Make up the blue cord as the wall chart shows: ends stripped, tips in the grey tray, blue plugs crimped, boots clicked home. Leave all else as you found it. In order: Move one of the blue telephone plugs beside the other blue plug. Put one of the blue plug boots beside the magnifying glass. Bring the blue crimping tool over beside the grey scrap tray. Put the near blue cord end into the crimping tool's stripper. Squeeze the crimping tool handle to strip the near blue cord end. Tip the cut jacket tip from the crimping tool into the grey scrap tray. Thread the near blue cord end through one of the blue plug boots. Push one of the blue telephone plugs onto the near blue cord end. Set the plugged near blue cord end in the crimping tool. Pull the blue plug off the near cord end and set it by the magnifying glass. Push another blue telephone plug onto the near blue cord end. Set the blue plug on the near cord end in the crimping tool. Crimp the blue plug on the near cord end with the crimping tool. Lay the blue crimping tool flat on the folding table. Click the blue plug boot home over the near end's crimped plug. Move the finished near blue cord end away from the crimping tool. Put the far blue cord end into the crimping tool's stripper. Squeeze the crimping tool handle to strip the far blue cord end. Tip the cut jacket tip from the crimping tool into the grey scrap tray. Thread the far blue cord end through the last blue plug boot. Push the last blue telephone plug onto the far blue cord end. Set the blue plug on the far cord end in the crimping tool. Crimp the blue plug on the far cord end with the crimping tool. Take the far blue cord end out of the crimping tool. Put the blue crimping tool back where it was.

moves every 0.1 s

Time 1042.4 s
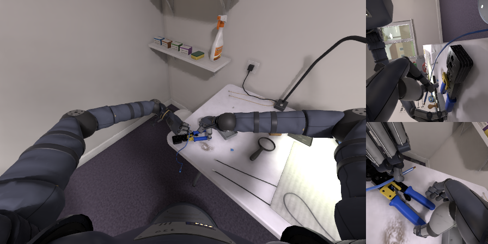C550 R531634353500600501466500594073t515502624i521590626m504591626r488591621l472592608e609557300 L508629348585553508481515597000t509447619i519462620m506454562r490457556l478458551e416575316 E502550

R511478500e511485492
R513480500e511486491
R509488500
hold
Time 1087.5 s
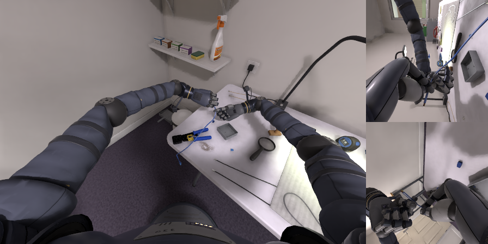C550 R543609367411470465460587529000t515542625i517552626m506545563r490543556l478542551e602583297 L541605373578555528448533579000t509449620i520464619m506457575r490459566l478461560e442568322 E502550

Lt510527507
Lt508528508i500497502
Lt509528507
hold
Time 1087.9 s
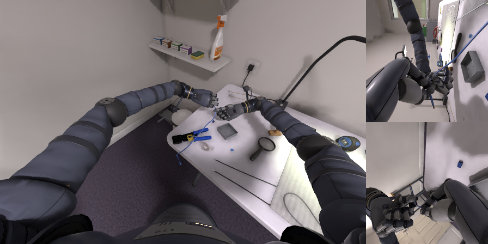C550 R543608367411470466460587529000t515542625i517552626m506545563r490543556l478542551e602583298 L541605372578555528448533579000t505468625i519464619m506457575r490459566l478461560e442568322 E502550

hold
Lt515476495
Lt515475495
Lt515475494i500501500
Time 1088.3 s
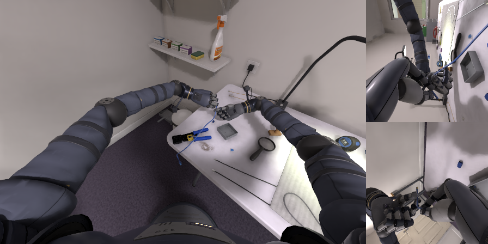C550 R543608367411470466460587529000t515542625i517552626m506545563r490543556l478542551e602583298 L541605372578555528448533579000t511466626i520456623m506457575r490459566l478461560e442568322 E502550

Lt516476492i500503499
R499501499 Lt513479490i500504498
Lt505490496
Lt502495498
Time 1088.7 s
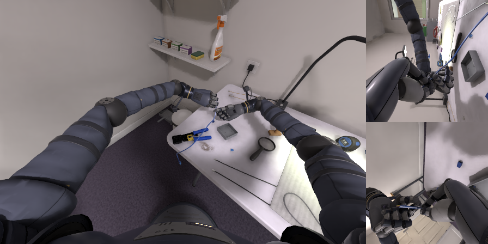C550 R543609367411470465460587529000t515542625i517552626m506545563r490543556l478542551e602583297 L541605373578555528448533579000t517461624i520452625m506457575r490459566l478461560e442568322 E502550

Lt502496499
hold
Lt503493498
hold
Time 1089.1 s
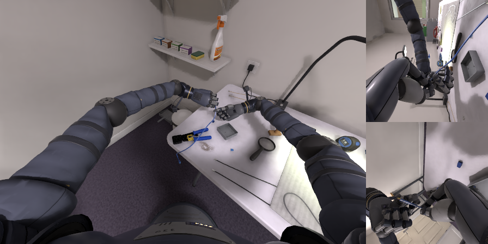C550 R543609367411470465460587529000t515542625i517552626m506545563r490543556l478542551e602583298 L541605373578555528448533579000t515465625i520456623m506457575r490459566l478461560e442568322 E502550

hold
hold
hold
L496499498t500499499i497490502
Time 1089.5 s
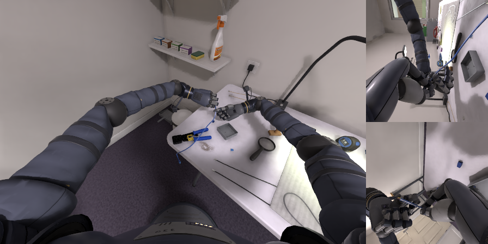C550 R543608367411470465460587529000t515542625i517552626m506545563r490543556l478542551e602583298 L541605373578555528448533579000t515465625i520456623m506457575r490459566l478461560e442568322 E502550

L492498495t500507499i495479502
L488497493i496480502
L486496493i497485499
Rt501512495 L487494493i498490499
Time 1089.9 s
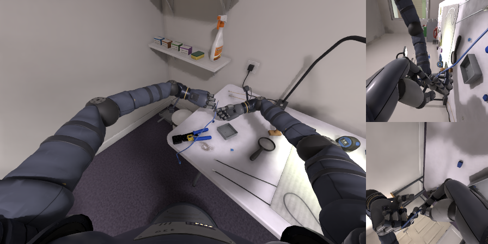C550 R543608367411470465460587529000t515542625i517552626m506545563r490543556l478542551e602583298 L536604370578555529448533579009t515471624i516437625m506457575r490459566l478461560e435567322 E502550

L488494493i499496500
L493497496i500500501
L497499499
Li500502500
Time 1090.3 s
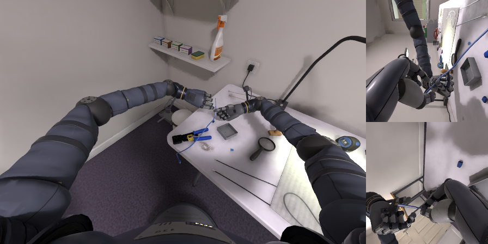C550 R543608367411470465460587529000t515542625i517551626m506545563r490543556l478542551e602583298 L533602369578555529448533579012t515472624i515433626m506457575r490459566l478461560e430566322 E502550

hold
hold
hold
hold
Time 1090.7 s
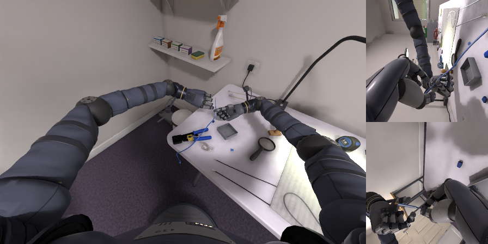C550 R543608367411470465460587529000t515542625i517551626m506545563r490543556l478542551e602583298 L533602369578555528448533579012t515472624i515434625m506457575r490459566l478461560e430566322 E502550

R498498496496501497500 L497497498506504503500e498489501
R496497491492501495500 L493494496511508506500
R495496489491502495500 L491492495513510508500
R494496490491503495500 L492493494513511509500
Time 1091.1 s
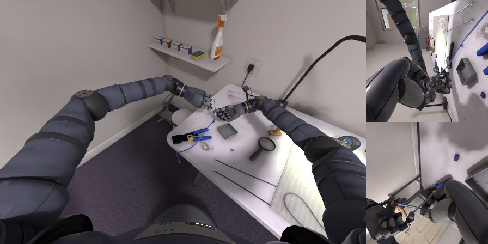C550 R541607364409472470465591522000t515542625i517551626m506545563r490543556l478542551e607582295 L530600367577557528454519587012t515472624i515434625m506457575r490459566l478461560e430560323 E502550

R494496491490502495500 L492494494513511508500
R495496491490502495500 L493494493513511508500
R495496491490502495500 L493494492513510508500
R495497490490502495500 L494494492513510508500
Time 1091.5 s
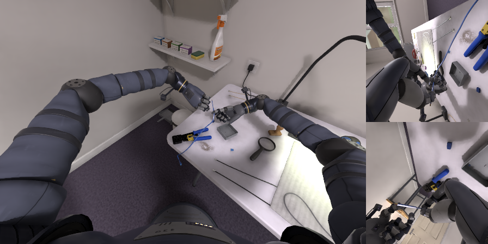C550 R539606360406475477473596508000t515542625i517551626m506545563r490543556l478542551e611579292 L527598364574561528468495595012t515472624i515434625m506457575r490459566l478461560e429551323 E502550

R495496490491502494500 L494494492513511508500
R495496491491502494500e508488497 L494494491513511509500
R495496491490502495500 L494494491513510509500
R494496490490502495500 L494495491513510508500
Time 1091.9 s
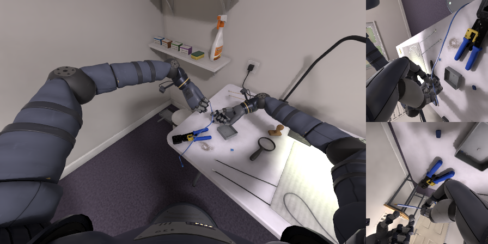C550 R537605357403481484481598495000t515542625i517551626m506545563r490543556l478542551e615575290 L524596361571564529485473595012t515472624i515434625m506457575r490459566l478461560e429543323 E502550

R494496490491502495500 L494495491513511508500
R494496491491502495500 L494495491513511508500
R495496491490502495500 L495495491513510508500
R495496491490502495500 L495495490513510508500
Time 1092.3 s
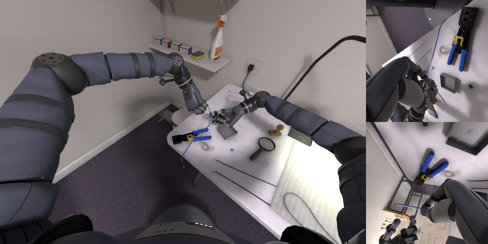C550 R534603353402486489488598481000t515542625i517551626m506545563r490543556l478542551e617572289 L522594357568566532504454588012t515472624i515434625m506457575r490459566l478461560e428535321 E502550

R495496490490502494500 L495495490513511508500
R494495490490502494500 L496496490513511509500e504476494
R494496491490502495500 L496497489513510509500
R495496491491502495500 L496496489513510508500
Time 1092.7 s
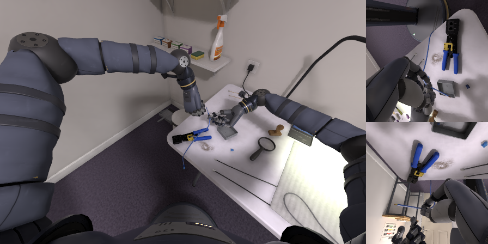C550 R531602349400493494495594467000t515542625i517551626m506545563r490543556l478542551e618569289 L520592353565568534525439575012t515472624i515434625m506457575r490459566l478461560e429525319 E502550

R495496491491502495500 L496496489513510508500
R494496491490502495500 L496497489513510508500
R494496491490502495500 L498499488513510508500
R494496491491502495500 L499501488513510508500
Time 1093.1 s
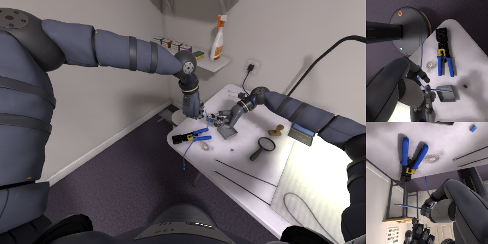C550 R529600345400500498501588453000t515542625i517551626m506545563r490543556l478542551e618566289 L518591348562568538543429556012t515472624i515434625m506457575r490459566l478461560e431516316 E502550

R497497494494501497500 L502504491513511508500
R498498497497500498500 L505506495513511508500
L507508499513510509500
R500500500 L507508502512509508500
